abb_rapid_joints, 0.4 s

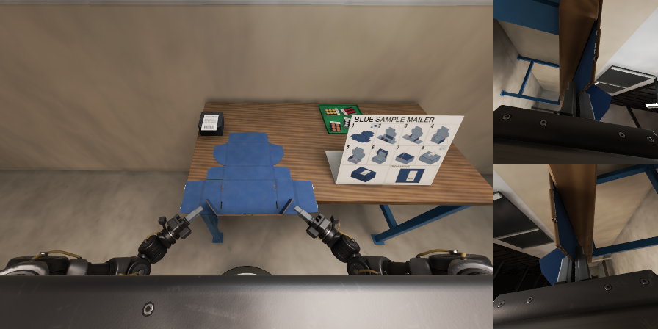R joints 17 43 -96 79 55 26 -39, 408 -206 2, 70 71 0, 0 0 -100, 2. L joints 16 42 -95 81 53 24 -41, 408 190 2, 71 -71 0, 0 0 100, 2. Torso joints 845. Base. Head 0 54. Camera 123 0 711, 59 0 -81, 0 -100 0
T_ROB_R: MoveAbsJ [17.2,43.2,-95.6,79.4,54.5,26.3,-38.8], vmax, fine, tool0;
T_ROB_R: g_MoveTo 2.4;
T_ROB_L: MoveAbsJ [16.5,41.9,-94.5,80.8,53.1,24.4,-41.0], vmax, fine, tool0;
T_ROB_L: g_MoveTo 2.4;
Set_torso [845.4];
Set_base [0.0,0.0,0.0];
Set_head [-0.1,54.1];

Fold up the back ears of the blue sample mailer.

T_ROB_R: MoveAbsJ [30.8,57.2,-101.2,107.3,35.1,2.5,-29.1], vmax, fine, tool0;
T_ROB_R: g_MoveTo 0.0;
T_ROB_L: MoveAbsJ [30.1,55.8,-99.3,108.0,32.9,0.7,-30.4], vmax, fine, tool0;
T_ROB_L: g_MoveTo 0.0;
Set_base [-0.1,0.0,0.0];
Set_head [-0.2,54.1];
